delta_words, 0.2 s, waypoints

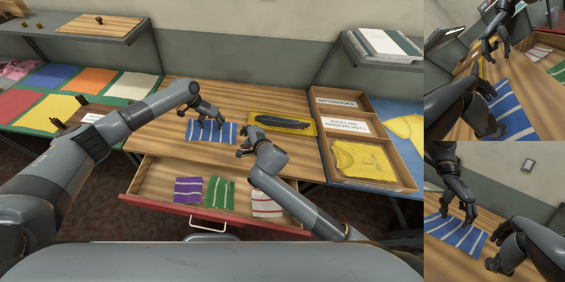R 131 545 388, -22 91 34, 16 -31 94, 34, tips 16 21 123, 26 72 124, 6 72 124, -13 40 66. L -6 567 480, 3 100 -1, -100 3 2, 59, tips 17 -9 124, 27 -84 125, 6 -84 125, -13 -40 67. Base. Head 0 55. Camera 1405, 0 82 57, 100 0 0

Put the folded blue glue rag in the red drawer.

R right 0 open 1t500500500i500500500m500500500r500500500 L right 7 down 13 away 2 cw 5 tipleft 1 open 1t500500500i500500500m500500500r500500500 B500500500
